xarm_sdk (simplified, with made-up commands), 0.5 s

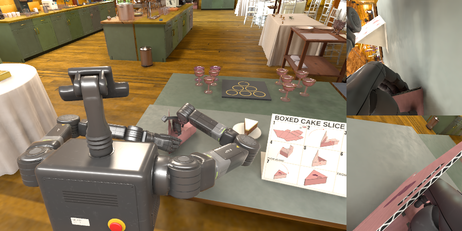R 574 -150 796, 1 1 -100, 93 37 1, 69, tips 15 1 124, 21 85 126, 4 85 125, -12 85 122, -28 87 109. L 448 -135 808, 71 -31 -63, 40 92 -1, 23, tips 16 -20 124, 20 -57 125, 4 -60 124, -12 -70 121, -28 -88 110. Base. Camera -343 -259 1508, 83 12 -54, 12 -99 -3
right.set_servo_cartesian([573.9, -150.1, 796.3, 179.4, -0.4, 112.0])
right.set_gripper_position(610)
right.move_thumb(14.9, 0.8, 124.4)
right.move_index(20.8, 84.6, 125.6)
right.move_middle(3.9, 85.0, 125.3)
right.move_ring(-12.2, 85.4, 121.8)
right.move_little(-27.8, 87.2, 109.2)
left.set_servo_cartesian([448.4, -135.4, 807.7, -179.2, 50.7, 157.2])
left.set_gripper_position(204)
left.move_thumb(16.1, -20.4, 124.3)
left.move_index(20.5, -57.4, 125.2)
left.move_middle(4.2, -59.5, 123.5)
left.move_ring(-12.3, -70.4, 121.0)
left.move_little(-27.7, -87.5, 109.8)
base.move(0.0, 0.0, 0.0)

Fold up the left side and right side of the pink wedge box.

right.set_servo_cartesian([571.1, -152.6, 791.5, 179.8, -0.2, 112.0])
right.set_gripper_position(523)
right.move_thumb(15.0, 9.5, 124.6)
right.move_index(20.8, 84.3, 125.6)
right.move_middle(3.7, 84.5, 125.7)
right.move_ring(-12.2, 85.7, 121.8)
right.move_little(-27.9, 87.8, 109.0)
left.set_servo_cartesian([449.3, -134.8, 808.0, -179.7, 51.1, 156.9])
left.set_gripper_position(75)
left.move_thumb(18.1, -52.1, 113.9)
left.move_index(19.4, -32.8, 113.2)
left.move_middle(4.5, -53.3, 121.3)
left.move_ring(-12.3, -65.9, 120.1)
left.move_little(-27.6, -87.9, 109.9)
base.move(-0.1, -0.1, 0.0)
